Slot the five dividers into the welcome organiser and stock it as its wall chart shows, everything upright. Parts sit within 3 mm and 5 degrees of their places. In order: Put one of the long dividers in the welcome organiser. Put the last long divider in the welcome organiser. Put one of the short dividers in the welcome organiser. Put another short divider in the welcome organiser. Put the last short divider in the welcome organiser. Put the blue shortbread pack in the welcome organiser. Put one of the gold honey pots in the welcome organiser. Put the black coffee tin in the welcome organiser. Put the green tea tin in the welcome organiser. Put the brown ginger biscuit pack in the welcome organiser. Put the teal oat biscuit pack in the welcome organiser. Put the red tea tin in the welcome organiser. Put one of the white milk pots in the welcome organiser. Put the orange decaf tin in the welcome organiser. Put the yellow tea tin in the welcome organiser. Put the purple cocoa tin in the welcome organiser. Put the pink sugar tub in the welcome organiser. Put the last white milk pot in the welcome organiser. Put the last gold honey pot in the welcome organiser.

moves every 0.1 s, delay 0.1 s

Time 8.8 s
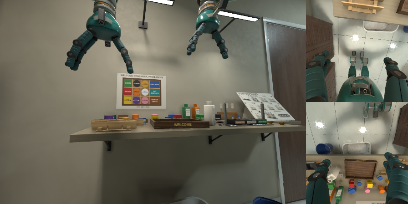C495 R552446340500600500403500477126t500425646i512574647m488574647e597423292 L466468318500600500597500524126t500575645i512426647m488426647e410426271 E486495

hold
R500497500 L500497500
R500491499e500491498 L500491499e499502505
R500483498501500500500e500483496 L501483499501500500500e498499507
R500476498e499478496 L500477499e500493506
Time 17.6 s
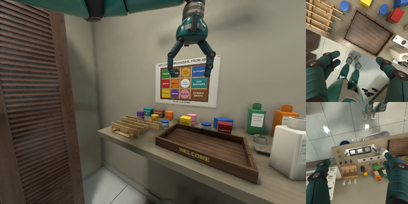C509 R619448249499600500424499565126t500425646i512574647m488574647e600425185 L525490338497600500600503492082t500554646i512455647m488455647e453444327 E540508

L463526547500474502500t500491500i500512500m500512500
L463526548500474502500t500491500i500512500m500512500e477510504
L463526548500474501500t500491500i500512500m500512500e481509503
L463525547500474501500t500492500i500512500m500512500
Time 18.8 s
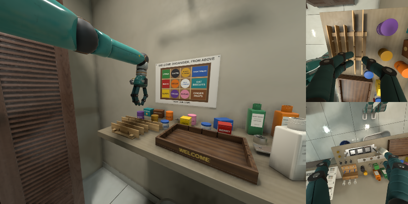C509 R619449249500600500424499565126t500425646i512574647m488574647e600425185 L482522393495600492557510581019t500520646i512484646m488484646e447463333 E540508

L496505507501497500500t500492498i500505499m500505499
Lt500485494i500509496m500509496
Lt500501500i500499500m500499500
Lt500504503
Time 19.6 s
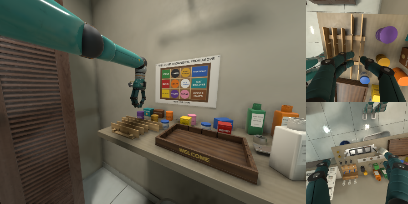C509 R619449249500600500424499565126t500425646i512574647m488574647e600425185 L481527395495600492554509584014t500516646i512485647m488485647e451467333 E540508

L507530499
L504534499
L502533500
L500524500
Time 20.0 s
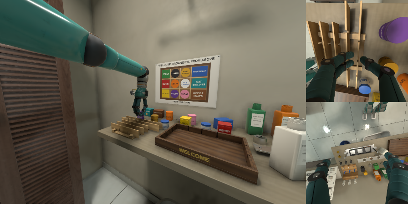C509 R619449249500600500424499565126t500425646i512574647m488574647e600425185 L483541395495600492554510584014t500516646i512485647m488485647e453474333 E540508

L499513500
L500506500
L500504500500500501500
hold
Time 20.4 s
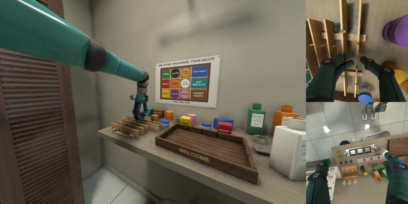C509 R619448249500600500424499565126t500425646i512574647m488574647e600425185 L483544395495600492554509584014t500516646i512485647m488485647e453476333 E540508

hold
hold
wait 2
Lt500495500i500504500m500504500
Li500505500m500505500
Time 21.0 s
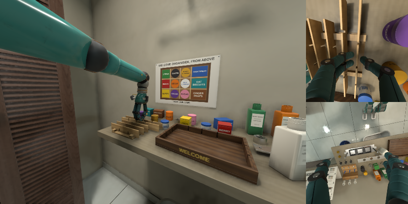C509 R619449249500600500424499565126t500425646i512574647m488574647e600425185 L483545395494600492554510584013t500515646i512486647m488486647e454476333 E540508

Lt500495500i500505500m500505500
Lt500495500i500505500m500505500
Lt500495500i500505500m500505500
Lt500495500i500505500m500505500
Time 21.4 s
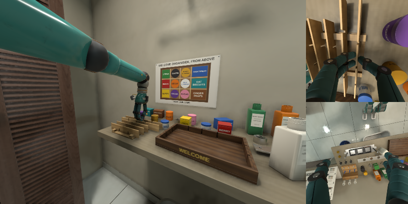C509 R619449249500600500424499565126t500425646i512574647m488574647e600425185 L483545395494600492554510584002t500510646i512491647m488491647e454476333 E540508

Lt500494497i500505498m500505498
Lt500482490i500514493m500514493
Lt500472481i500522487m500522487
Lt500470479i500524486m500524486
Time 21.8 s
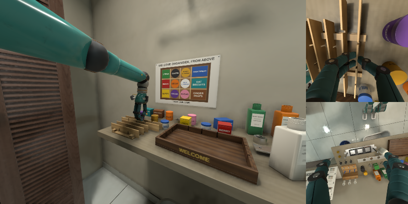C509 R619449249499600500424499565126t500425646i512574647m488574647e600425185 L483545395494600492554510584000t500508645i512493647m488493647e454476333 E540508

L500499500t500470480i500524486m500524486
L500495500t500471481
L501489500
L501480499500501500500
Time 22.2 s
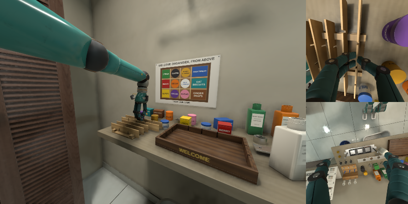C509 R619449249500600500424499565126t500425646i512574647m488574647e600425185 L483542395494600492554510584000t500507645i512493646m488493646e454475333 E540508

L503473497500504500500
L507471492500511500500
L514475486500520500500
L521483479499532500500
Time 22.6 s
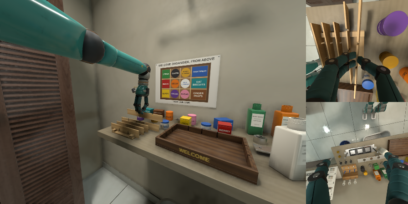C509 R619449249500600500424499565126t500425646i512574647m488574647e600425185 L485532393493600493563510577000t500507645i512493646m488493646e451470333 E540508

L527491472499541500500
L531497468499547500500e493487499
L533500466499549500500
L534500466499550500500
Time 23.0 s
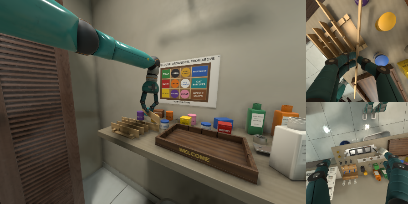C509 R619449249499600500424499565126t500425646i512574647m488574647e600425185 L499529379490599499598511517000t500507645i512493646m488493646e447463333 E540508

L533499466499551499500
L533500466499551499500
L533501466499550500500
L533500466499550500500
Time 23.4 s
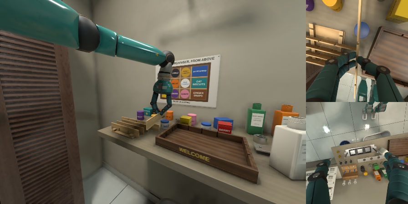C509 R619448249500600500424499565126t500425646i512574647m488574647e600424185 L513528364492599506583510445000t500507645i512493646m488493646e449461333 E540508

L532500466499550499500e511498499
L532500466499550499500e513497498
L532500467500550500500
L533500466500551500500
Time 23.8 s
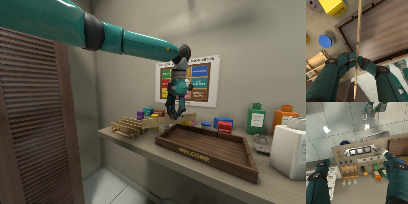C509 R619448249500600500424499565126t500425646i512574647m488574647e600424185 L525529352497600509532510406000t500507645i512493646m488493646e453461332 E540508

L532501467499550500500
L530500470499546500500
L526501474499540500500
L518505481500530499500
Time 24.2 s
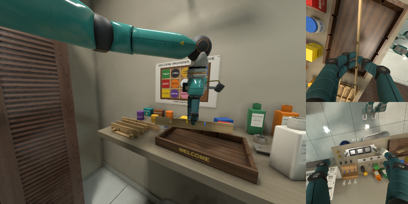C509 R619448249500600500424499565126t500425646i512574647m488574647e600425185 L540529337504600509457510410000t500507645i512493646m488493646e463462331 E540508

L512510487500519499500
L506514494500509500500
L502514498
L499509500500501500500
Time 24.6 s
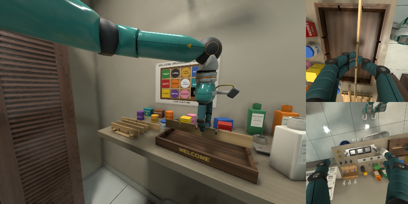C509 R619448249500600500424499565126t500425646i512574647m488574647e600425185 L543534333506600508442510419000t500507645i512493646m488493646e466466330 E540508

L499503500
hold
hold
L500500500501499499500
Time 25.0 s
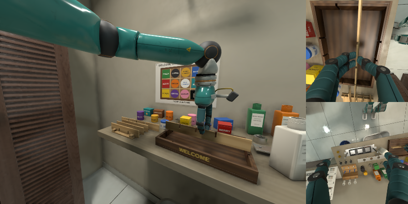C509 R619448249500600500424499565126t500425646i512574647m488574647e600425185 L543535333506599508441510420000t500507645i512493646m488493646e465466331 E540508

L500500499501499498500
L500502499501500498500
L500504500
L500506500
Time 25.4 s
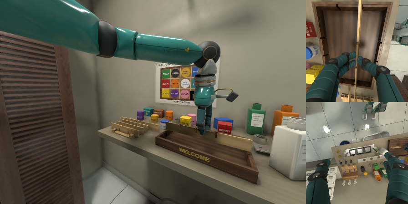C509 R619448249500600500424499565126t500425646i512574647m488574647e600425185 L543535333508599509442512419000t500507645i512493646m488493646e464466331 E540508

L500505500
L500504500
L500504500
L500505500
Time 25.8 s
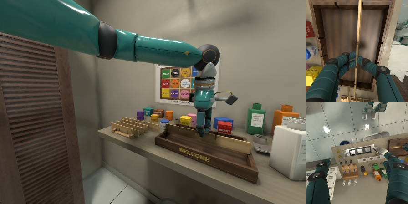C509 R619448249500600500424499565126t500425646i512574647m488574647e600425185 L543538333508599509442512420000t500507645i512493646m488493646e464467331 E540508

L500505500e502499500
L500503500
hold
hold
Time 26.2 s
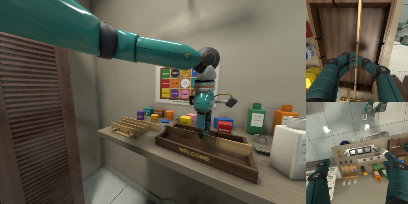C509 R619448249499600500424499565126t500425646i512574647m488574647e600424185 L543539333508599509442512420000t500507645i512493646m488493646e465467331 E540508

hold
L500505500
L500509500
L500510500t500472482i500525486m500525486
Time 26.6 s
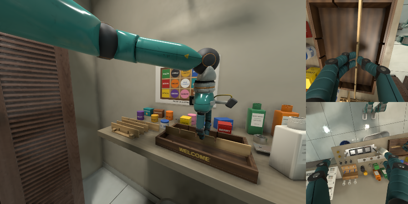C509 R619448249500600500424499565126t500425646i512574647m488574647e600425185 L543541333508599509442512420000t500507645i512493646m488493646e465468331 E540508

L500508500
L500507500
L500506500
hold
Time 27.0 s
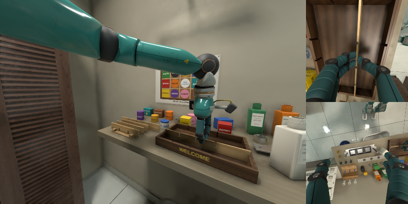C509 R619448249500600500424499565126t500425646i512574647m488574647e600424185 L543544333508599509442512420000t500507645i512493646m488493646e465469331 E540508

hold
Lt500478488i500519490m500519490
Lt500492496i500507497m500507497
Lt500501500i500499500m500499500
Lt500502500i500498500m500498500
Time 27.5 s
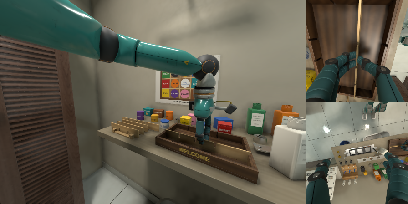C509 R619448249500600500424499565126t500425646i512574647m488574647e600424185 L543544333508599509442513420000t500508645i512492647m488492647e465469331 E540508

Lt500503500i500497500m500497500
Lt500504500i500496500m500496500
Lt500506500i500495500m500495500
Lt500504500
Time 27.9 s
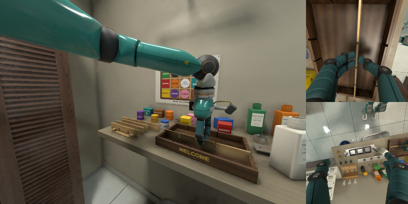C509 R619448249499600500424499565126t500425646i512574647m488574647e600424185 L543544333508599509442512420007t500512645i512489647m488489647e465470331 E540508

hold
Lt500501500
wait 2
L500495500
L499488500500499500500
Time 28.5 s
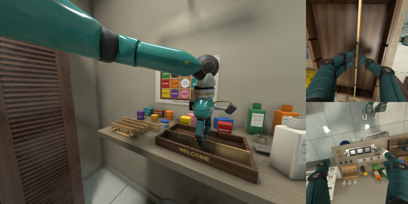C509 R619448249500600500424499565126t500425646i512574647m488574647e600424185 L543544333508599509442512420013t500516645i512485647m488485647e465469331 E540508

L497479503500495500500
L493473506500489500500
L487477511500479500500
L480485517500470501500
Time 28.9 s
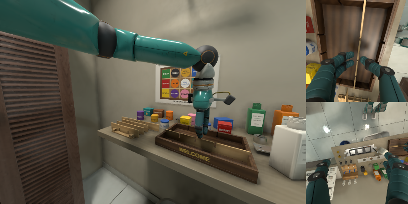C509 R619448249500600500424499565126t500425646i512574647m488574647e600424185 L541534335508599510452513413013t500516645i512485647m488485647e462464331 E540508

L474493523500461501500
L471497526500455500500
L469500527500451500500e483495502
L468501527500451500500e485495501
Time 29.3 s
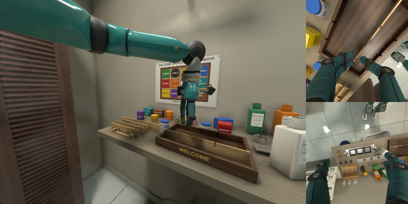C509 R619448249499600500424499565126t500425646i512574647m488574647e600425185 L530532345500599512509512401013t500516645i512485647m488485647e455462332 E540508

L469500528500451500500
L469499528500451500500
L468501527499452500500
L468500528500452500500
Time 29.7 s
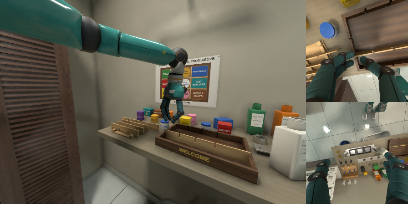C509 R619449249499600500424499565126t500425646i512574647m488574647e600425185 L516532357492599508573511432013t500516645i512485647m488485647e448462333 E540508

L469500528500451500500
L468500528500451500500
L468500528500451500500
L468500528501452500500e490499500
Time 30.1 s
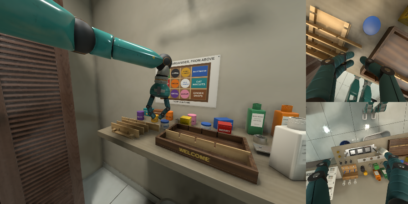C509 R619448249500600500424499565126t500425646i512574647m488574647e600425185 L502532369490599500599510497013t500516645i512485647m488485647e443463333 E540508

L468500528501452500500e491499500
L469499527501453500500
L472499524500458500500
L477500519500465500500
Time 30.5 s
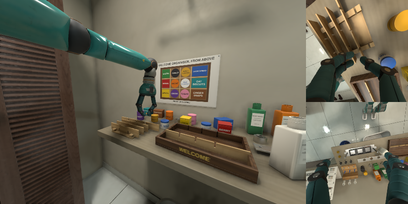C509 R619448249500600500424499565126t500425646i512574647m488574647e600424185 L489531380492599494578510562013t500516645i512485647m488485647e439463333 E540508

L484501513501476500500
L491500508501486500500
L496500504500493500500
L499500501500498500500
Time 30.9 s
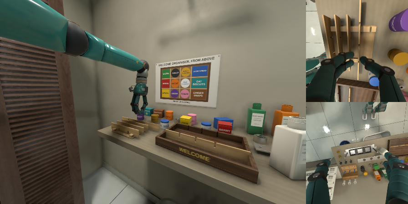C509 R619448249500600500424499565126t500425646i512574647m488574647e600424185 L483532385495600492555510583013t500516645i512485647m488485647e438464333 E540508

hold
hold
L500510500
L500521500
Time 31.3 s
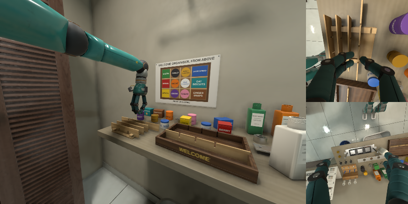C509 R619448249500600500424499565126t500425646i512574647m488574647e600424185 L483532385495600492553510584013t500516645i512485647m488485647e438465333 E540508

L500525500
L500521501
L499516500
L500510500
